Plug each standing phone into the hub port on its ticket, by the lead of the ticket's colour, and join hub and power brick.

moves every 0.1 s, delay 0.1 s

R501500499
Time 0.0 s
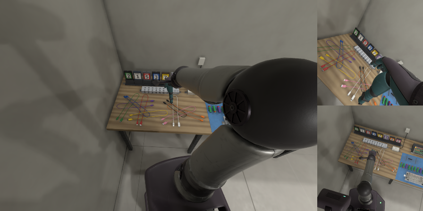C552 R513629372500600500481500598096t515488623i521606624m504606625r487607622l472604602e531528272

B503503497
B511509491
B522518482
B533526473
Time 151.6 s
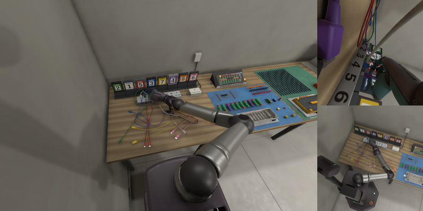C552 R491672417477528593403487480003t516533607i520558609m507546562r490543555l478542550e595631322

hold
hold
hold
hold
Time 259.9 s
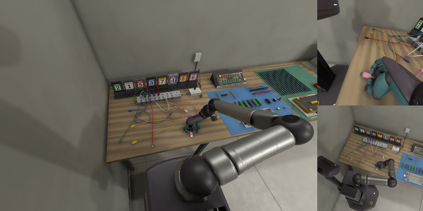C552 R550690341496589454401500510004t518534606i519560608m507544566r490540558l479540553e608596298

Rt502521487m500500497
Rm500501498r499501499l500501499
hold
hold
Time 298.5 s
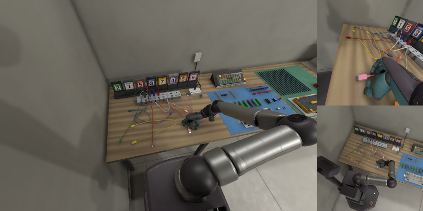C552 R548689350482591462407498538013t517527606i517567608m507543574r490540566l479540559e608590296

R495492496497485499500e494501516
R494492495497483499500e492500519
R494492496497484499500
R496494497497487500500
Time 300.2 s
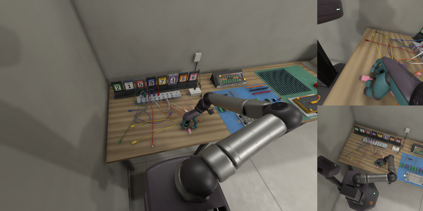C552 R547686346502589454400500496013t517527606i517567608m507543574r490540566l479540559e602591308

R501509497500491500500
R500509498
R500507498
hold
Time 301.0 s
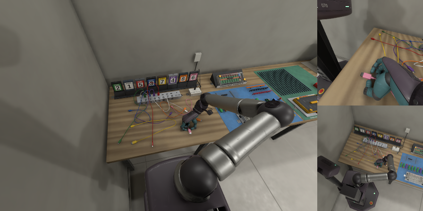C552 R548690346507589454401500486013t518527606i517567608m507543574r490540566l479540559e601594313

R499500498
hold
R500500497
hold
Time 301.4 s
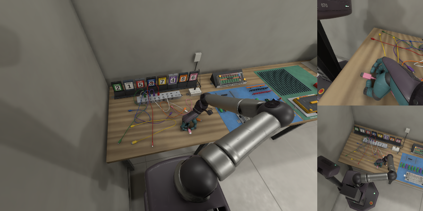C552 R547690345507589454401500486013t518527606i518566607m507543574r490540566l479540559e601593312

R500500498
hold
Rt499500501
hold
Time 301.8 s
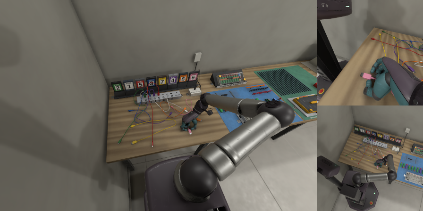C552 R548690345507589454401500486012t518528606i518566607m507543574r490540566l479540559e601593312

Rt499505500i500495500
Rt500505500
Ri500495500
Ri501495500
Ri501495500
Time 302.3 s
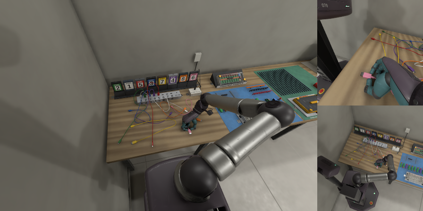C552 R548690345507589454401500486005t518532606i518561608m507543574r490540566l479540559e601593312

R499501499t500501498i501496498
Rt501511494i502489493m500500498r500501498l500500498
Rt502520489i504482488m500500497r500500497
R500501499t501517492i503484491m500500497r500500497l501500497
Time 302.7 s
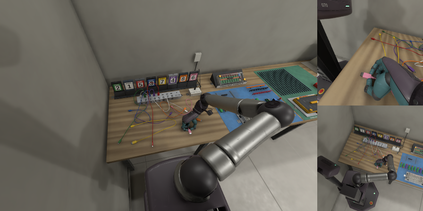C552 R548690345507589454401500486004t518532606i518559607m507543573r490540564l479540558e601593312

Rt502519489i504482489m500500497r500500497
Rt502521487i505480487m500500497r500500497l501501498
Rt502522486m500500497r500500497l500500498
Rm500500497r500500497l500500498
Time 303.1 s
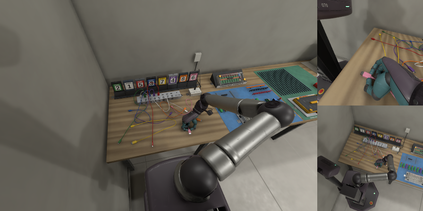C552 R547690345507589454401500486004t520533606i518559607m507544569r490540561l479540555e601594312

Rm500500497l500500498
Rm500500497r500501498l500501498
hold
Rm500501498r499501498l500501498
hold
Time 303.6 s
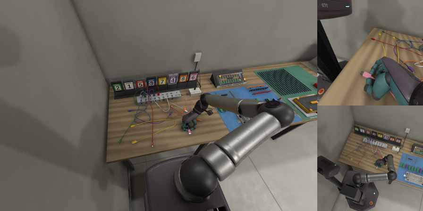C552 R548690345507589454401500486004t520533607i518559607m507544564r490541557l479541551e601594312

hold
R500498499m500501499r500502499
R500496499
R500493499
R499491499t500518489i504482489m500500499l500501500
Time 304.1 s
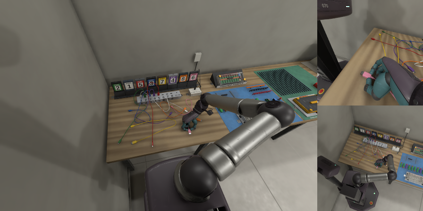C552 R548690345507589454401500486004t520533607i518559608m507545563r490543556l478541551e601593312

Rt499513492i503486492m500500498r500501499l500501499
Rt498509494i502490494m500500499
R500498499
Rm500500501
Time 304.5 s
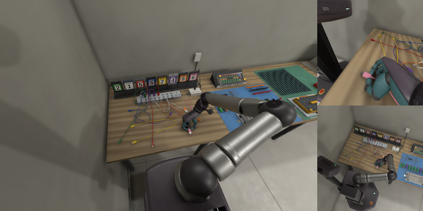C552 R548688345507589454401500486004t519533607i518559608m507545561r490543555l478542550e601592312

hold
hold
R498495500502500500500
R496490501505500501500
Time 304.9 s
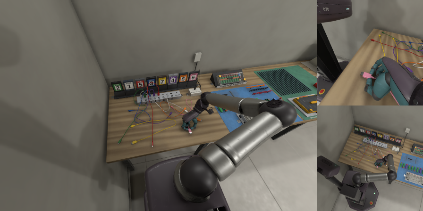C552 R548688345507589454401500486005t518533606i518560608m507545562r490543555l478542550e601592312

R493482503510499501500
R491474505514499502500
R488465508519499503500
R485460511522498504500
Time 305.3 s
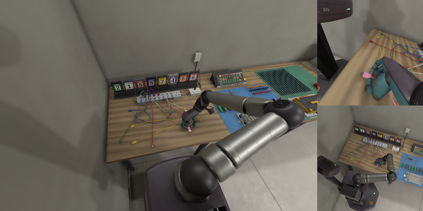C552 R545681347506594466401501485005t518533606i518560608m507545562r490544555l478542550e602585306

R482458514524498504500
R480458517525498504500t500510494i502488493r500500501l500500501e504479470
R478461520525498504500e504484473
R477464523526498505500e503489477
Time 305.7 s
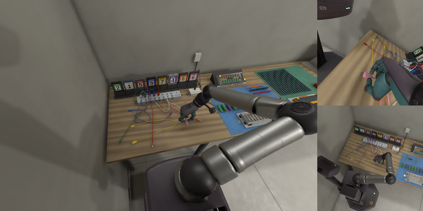C552 R540670353503599489401501483005t518533606i518559608m507545562r490543555l478542550e602579299

R475467527526498505500t501513493i503486492e502492484
R474471531526498505500t501515491i503484490
R472475535526498505500t501517490i504482489
R471479538526498505500t501515491i503484490
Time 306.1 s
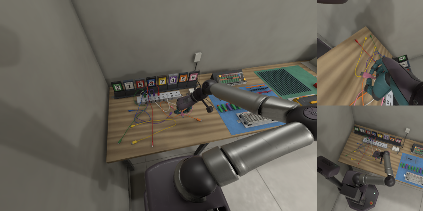C552 R532659365498598520402502481004t518533606i520559608m507545562r490543556l478542551e603576294

R470484541526498505500t501517490i502482489
R470488543526499505500t501519488i504481487
R471493544526499505500t501519489i504481488
R472497545526498505500t501519488i503481487
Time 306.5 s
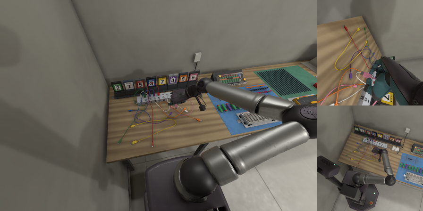C552 R523655377493590543402502480004t519533607i519559608m507545562r490543556l478542551e603578296

R474503546526498505500t501521486i504479485
R476508546526498505500
R478512546526498505500
R479516546526498505500
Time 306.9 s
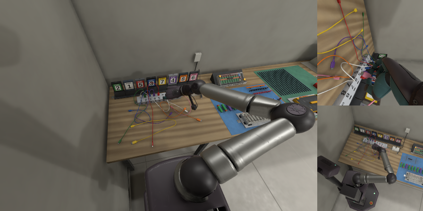C552 R515655393488575565402503479004t519533607i519559608m507545562r490543556l478542551e603585303

R481520546525498505500
R483523544524498504500
R485526540520499504500
R488527535517499503500
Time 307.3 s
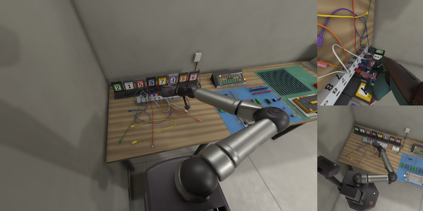C552 R510660408483554582403504477004t519533607i519559608m507545562r490543556l478542551e603602312

R491526528
R493524522507500501500t501518489i503482488r499500499
R496518515t500513492i502486491m500500499l500500499
R497514509502500500500t500509495i502489494
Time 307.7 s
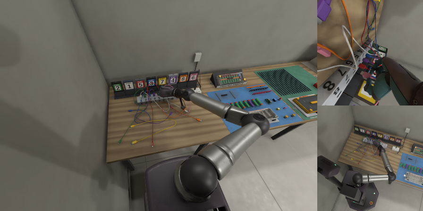C552 R507669418482543588403505477004t519533607i521559608m507545562r490543555l478542551e601622317

hold
R499504502m500500501l501500500
hold
hold
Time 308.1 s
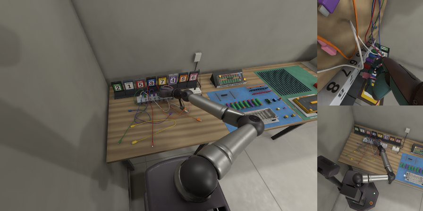C552 R506671420482543589403505477004t518533607i521559608m507545562r489543555l478542550e600625318

R500499499
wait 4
R500499499
hold
hold
Rt502509495r500500501
R500499499500500502500
R501500499500499505500
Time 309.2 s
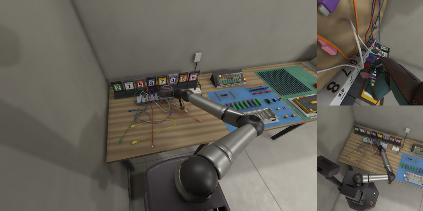C552 R507671420482543589403505477004t519533606i521559608m507545562r490543556l478542550e600625318

R502502499499499508500
R503503498499498512500
R503504498500498512500
R502505498500499510500
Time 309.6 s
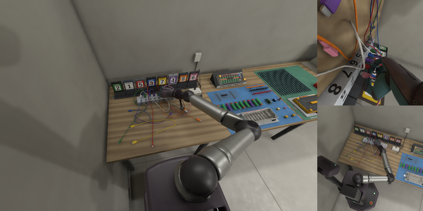C552 R507672420477542588403497476004t519533606i521559608m507545562r490543556l478542550e600639313

R501505499
R500505499
hold
hold
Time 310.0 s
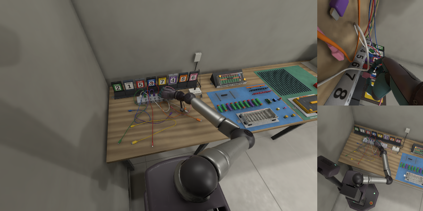C552 R507673420474540588404490476004t519533606i521559608m507545562r490543556l478542550e598645311

Rt502510495i500488493
Rt502513493i500486491l500499501
Rt503515492i502484490
Rt502517491i501482488
